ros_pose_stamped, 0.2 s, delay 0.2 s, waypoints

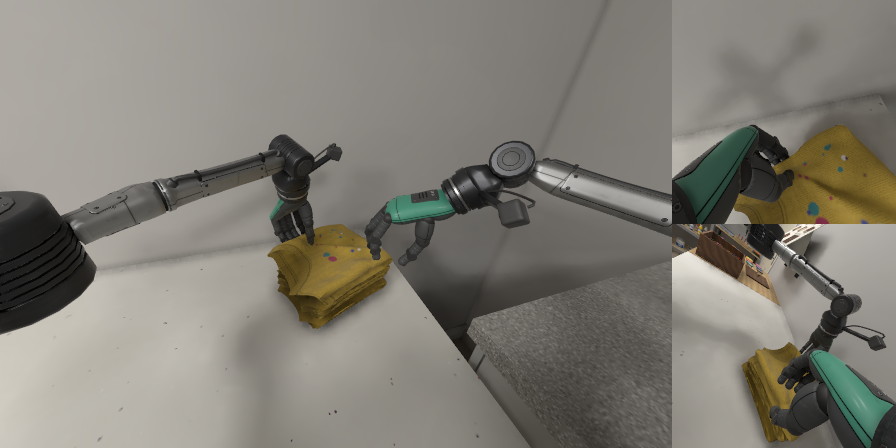R 520 -113 985, 5 20 -98, 23 95 21, 32, tips 14 23 124, 21 70 126, 4 71 126, -13 71 122, -28 73 109. L 656 43 925, -15 -31 -94, -77 -56 31, 5, tips 16 -40 122, 21 -60 124, 4 -61 124, -13 -58 122, -28 -59 110. Base. Head -2 22. Camera 173 -3 1271, 85 -3 -53, -3 -100 1
right_pose: {position: {x: 0.5202, y: -0.1130, z: 0.9849}, orientation: {x: 0.120, y: 0.987, z: 0.103, w: 0.014}}
right_gripper: {position: 0.0322}
right_thumb: {thumb_x: 0.0145, thumb_y: 0.0231, thumb_z: 0.1245}
right_index: {index_x: 0.0213, index_y: 0.0700, index_z: 0.1255}
right_middle: {middle_x: 0.0039, middle_y: 0.0706, middle_z: 0.1257}
right_ring: {ring_x: -0.0125, ring_y: 0.0709, ring_z: 0.1220}
right_little: {little_x: -0.0277, little_y: 0.0730, little_z: 0.1093}
left_pose: {position: {x: 0.6559, y: 0.0432, z: 0.9252}, orientation: {x: 0.884, y: -0.433, z: 0.000, w: 0.177}}
left_gripper: {position: 0.0049}
left_thumb: {thumb_x: 0.0160, thumb_y: -0.0402, thumb_z: 0.1223}
left_index: {index_x: 0.0211, index_y: -0.0597, index_z: 0.1242}
left_middle: {middle_x: 0.0037, middle_y: -0.0605, middle_z: 0.1242}
left_ring: {ring_x: -0.0126, ring_y: -0.0577, ring_z: 0.1220}
left_little: {little_x: -0.0280, little_y: -0.0593, little_z: 0.1095}
base: {forward: 0.0000, left: 0.0000, turn_left: 0.000}
head: {pan: -0.034, tilt: 0.385}

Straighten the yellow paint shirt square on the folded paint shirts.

right_pose: {position: {x: 0.5203, y: -0.1130, z: 0.9849}, orientation: {x: 0.124, y: 0.987, z: 0.099, w: 0.014}}
right_gripper: {position: 0.0323}
right_thumb: {thumb_x: 0.0146, thumb_y: 0.0230, thumb_z: 0.1245}
right_index: {index_x: 0.0214, index_y: 0.0699, index_z: 0.1256}
right_ring: {ring_x: -0.0127, ring_y: 0.0703, ring_z: 0.1219}
right_little: {little_x: -0.0277, little_y: 0.0732, little_z: 0.1093}
left_pose: {position: {x: 0.6531, y: 0.0406, z: 0.9293}, orientation: {x: 0.873, y: -0.420, z: -0.041, w: 0.245}}
left_gripper: {position: 0.0000}
left_thumb: {thumb_x: 0.0161, thumb_y: -0.0439, thumb_z: 0.1209}
left_index: {index_x: 0.0210, index_y: -0.0573, index_z: 0.1234}
left_middle: {middle_x: 0.0037, middle_y: -0.0593, middle_z: 0.1236}
left_ring: {ring_x: -0.0126, ring_y: -0.0573, ring_z: 0.1219}
base: {forward: 0.0000, left: 0.0000, turn_left: -0.001}
head: {pan: -0.035, tilt: 0.389}
